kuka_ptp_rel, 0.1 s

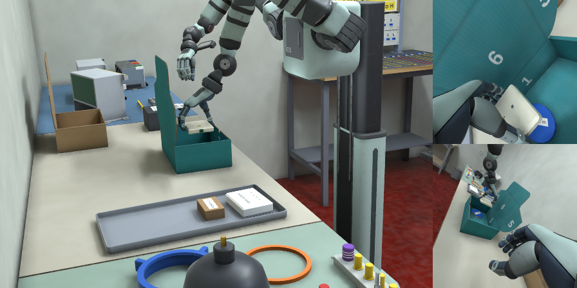R joints 161 48 -34 109 -34 -41 -79, 398 -342 201, 1 32 -95, 59 76 26, 26, tips 12 20 105, 18 59 106, 4 58 106, -11 59 102. L joints 129 -3 36 117 38 20 19, 478 51 124, 0 0 -100, -100 1 0, 77, tips 12 10 104, 18 -80 105, 4 -80 105, -11 -80 102. Torso joints 773. Base. Camera 824 1569 537, -25 -92 -29, -96 27 -5

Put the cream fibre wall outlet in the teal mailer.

R: PTP_REL {A1 -0.02, A2 0.08, A3 -0.02, A4 -0.11, A5 -0.02, A6 -0.09, A7 0.00}
R: GRIP(25.3)
L: PTP_REL {A1 0.00, A2 -0.09, A3 0.05, A4 -0.06, A5 0.06, A6 -0.06, A7 0.06}
L: GRIP(62.5)
